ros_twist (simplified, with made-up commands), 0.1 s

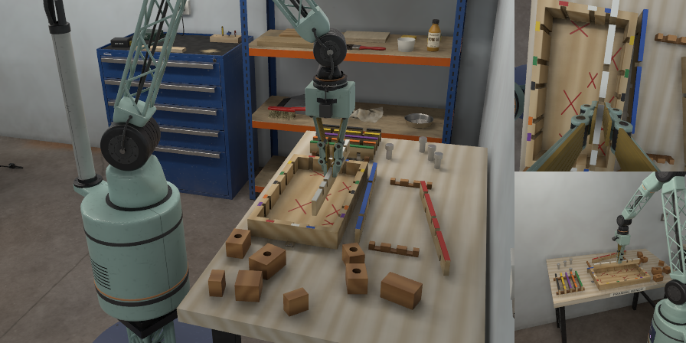R 382 -446 972, 1 -3 -100, 42 -91 3, 11. Base. Camera -787 -1360 1682, 62 65 -44, 71 -71 -4

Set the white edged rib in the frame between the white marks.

twist: {linear: {x: -0.056, y: 0.114, z: -0.060}, angular: {x: 0.00, y: 0.00, z: 0.00}}
gripper: {position: 0.000}
cmd_vel: {linear: {x: 0.000, y: 0.000}, angular: {z: 0.00}}
